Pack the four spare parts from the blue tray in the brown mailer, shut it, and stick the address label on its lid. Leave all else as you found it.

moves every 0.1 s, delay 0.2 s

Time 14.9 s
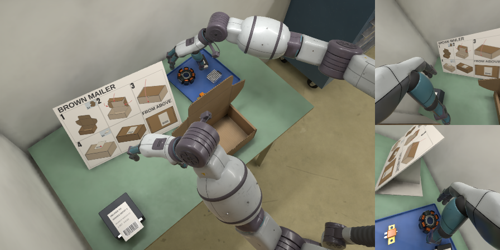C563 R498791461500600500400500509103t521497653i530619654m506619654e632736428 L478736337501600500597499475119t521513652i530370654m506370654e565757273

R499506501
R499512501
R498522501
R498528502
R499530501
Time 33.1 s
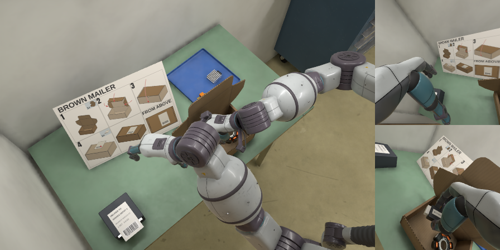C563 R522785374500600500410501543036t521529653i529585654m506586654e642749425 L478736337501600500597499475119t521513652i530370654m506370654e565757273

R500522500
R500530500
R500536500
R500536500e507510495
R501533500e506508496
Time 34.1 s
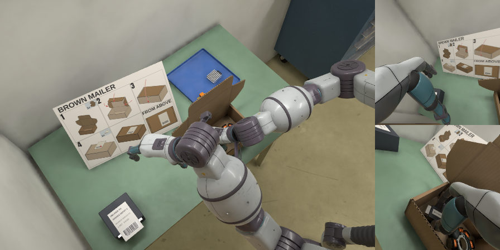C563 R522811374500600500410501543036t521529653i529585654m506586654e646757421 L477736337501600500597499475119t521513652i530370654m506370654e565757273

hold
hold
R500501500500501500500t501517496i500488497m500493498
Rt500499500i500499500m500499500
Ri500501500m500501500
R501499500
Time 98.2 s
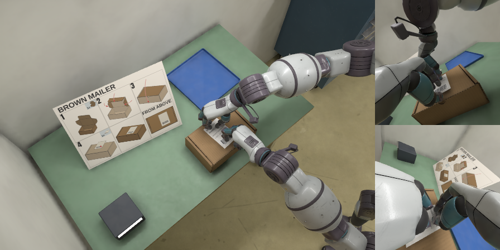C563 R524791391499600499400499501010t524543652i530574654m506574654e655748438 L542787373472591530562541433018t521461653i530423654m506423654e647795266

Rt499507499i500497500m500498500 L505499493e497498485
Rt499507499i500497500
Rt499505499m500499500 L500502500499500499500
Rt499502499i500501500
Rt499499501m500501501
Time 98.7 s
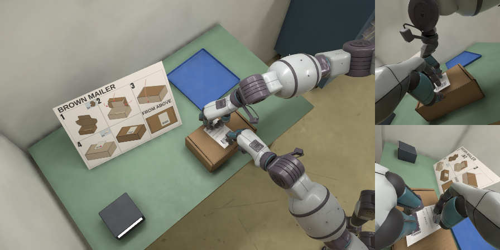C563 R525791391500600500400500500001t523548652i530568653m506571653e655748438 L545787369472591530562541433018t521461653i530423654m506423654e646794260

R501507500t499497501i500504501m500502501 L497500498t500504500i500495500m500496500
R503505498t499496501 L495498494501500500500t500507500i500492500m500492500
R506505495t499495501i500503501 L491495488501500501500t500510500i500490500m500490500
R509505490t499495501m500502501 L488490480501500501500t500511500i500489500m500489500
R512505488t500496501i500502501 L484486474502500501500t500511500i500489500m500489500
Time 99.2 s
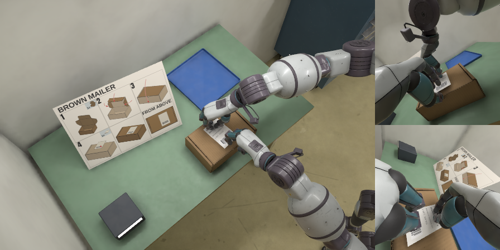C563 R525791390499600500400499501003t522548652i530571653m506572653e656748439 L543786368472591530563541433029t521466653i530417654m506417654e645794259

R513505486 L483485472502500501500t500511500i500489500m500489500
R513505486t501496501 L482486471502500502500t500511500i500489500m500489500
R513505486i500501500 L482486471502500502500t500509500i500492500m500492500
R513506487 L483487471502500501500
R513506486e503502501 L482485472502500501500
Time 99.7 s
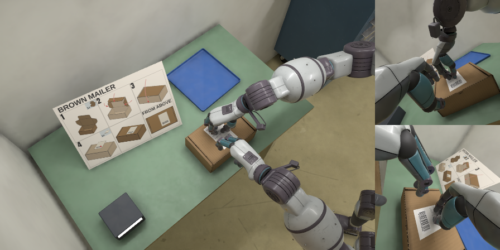C563 R531791384499600500400499501009t521544652i530573654m506573654e659751439 L535778354469589533561545435063t521483653i530400654m506399654e641790248

R513505486t500501500i500499500 L482485472502500502500
R513505486t500501500 L482486472
R512502488t500501500i500498500 L486489476501500501500
R509494492i500499500 L490491483501500501500
R506486496t500499500 L494495490
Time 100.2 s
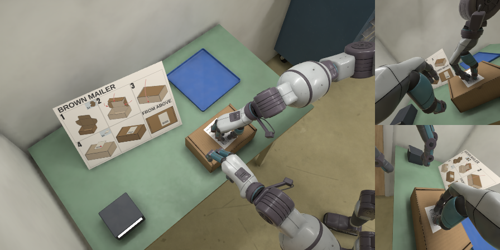C563 R537792377499600500400499501007t521545652i530573654m506573654e660753439 L525770339467588535560548436070t521487653i530397654m506397654e636785238

R504482499t500496501i500502500m500501500
R503488499
Rt500498501
R500499500
hold
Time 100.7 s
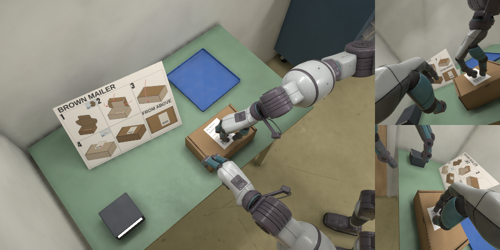C563 R540785375500600500400500501012t521542653i530573654m506574654e660751440 L523768336466587536559549437070t521487653i530397654m506397654e636784236

hold
R505497504t500497500i500504500m500503500
R512492508t500493500i500507500m500507500
R522484516t500490500i500510501m500509501
R530478522t500489500i500511501m500510501
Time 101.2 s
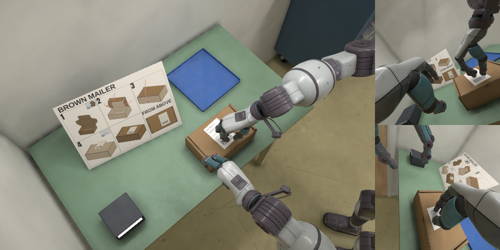C563 R542783377500600500400500501018t521539653i530577654m506578654e662750442 L523768336466587536559549437070t521487653i530397654m506397654e636784236

R535473526t500489500i500511500m500511500e526486531
R537472527t500489500i500511500m500511500
R536473527t500489500i500510500m500511500
R533476524t500488500i500510500m500511500
R525481518t500488500i500511500m500511500
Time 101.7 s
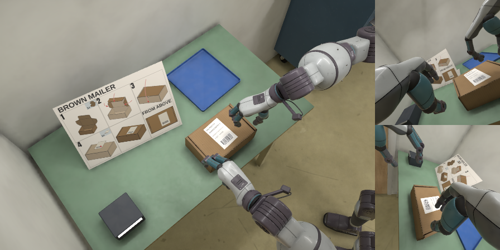C563 R560770390499600500400499501053t521522653i530595655m506595655e676744457 L523768336466587536559549437070t521487653i530397654m506397654e636784236

R516487512t500489500i500510500m500510500
R507495506
L499501500
hold
R500500499
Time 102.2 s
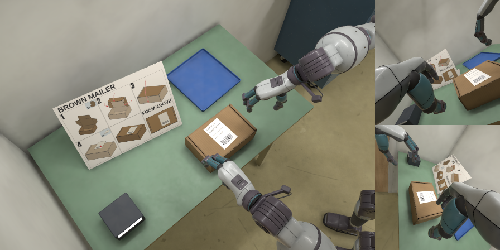C563 R567764396499600500400499501079t521508653i530607655m506608655e682741463 L523768336466587536559549437070t521487653i530397654m506397654e636784236

hold
hold
hold
hold
hold
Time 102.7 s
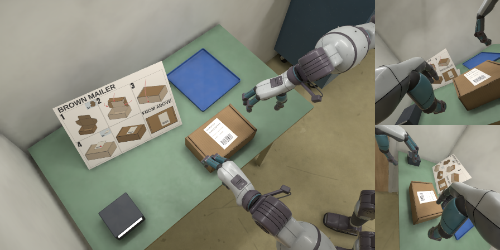C563 R567764395500600500400500501080t521507653i530608655m506608655e682741463 L523768336466587536559549437070t521487653i530397654m506397654e636784236

hold
hold
hold
hold
hold
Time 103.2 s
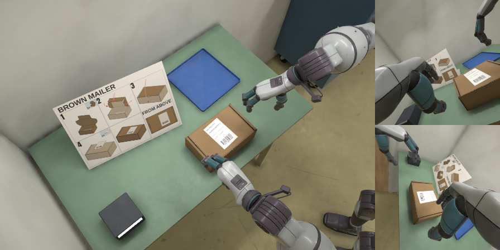C563 R567764395500600500400500501080t521507653i530608655m506608655e682741463 L523768336466587536559549437070t521487653i530397654m506397654e636784236

done
